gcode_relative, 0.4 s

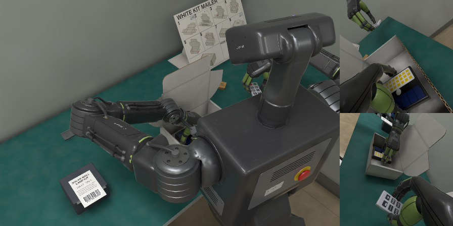R 400 -348 127, -1 1 -100, 34 94 0, 35, tips 13 17 124, 23 68 124, 6 66 126, -11 43 56, -22 42 51. L 369 -52 31, -2 -1 -100, -18 98 0, 96, tips 15 12 123, 24 -105 124, 6 -106 126, -10 -40 66, -21 -39 60. Base. Camera -295 423 989, 61 -34 -71, -49 -87 0

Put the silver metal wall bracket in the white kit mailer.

T1 G91 G1 X0.0 Y0.0 Z0.0 A0.0 B0.0 C0.0 S19.9
T2 G91 G1 X-3.3 Y15.8 Z72.0 A0.0 B-0.1 C2.5 S77.6
T2 M100 (thumb) 0.1 -18.3 1.1
T2 M100 (index) 0.0 16.1 2.0
T2 M100 (middle) 0.0 12.2 0.0
